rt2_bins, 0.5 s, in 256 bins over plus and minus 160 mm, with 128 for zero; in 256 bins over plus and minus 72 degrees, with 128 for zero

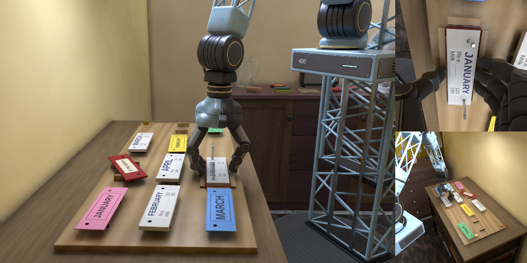R 636 178 45, 1 -1 -100, 90 -44 1, 58, tips 0 -42 176, 30 40 178, 0 39 178, -30 39 178. Base. Camera 1015 879 367, -40 -87 -28, -91 42 0

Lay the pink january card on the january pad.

0 130 129 159 128 128 128 144 128 125 128 128 130 128 128 131 128 128 131 128 128 128 128
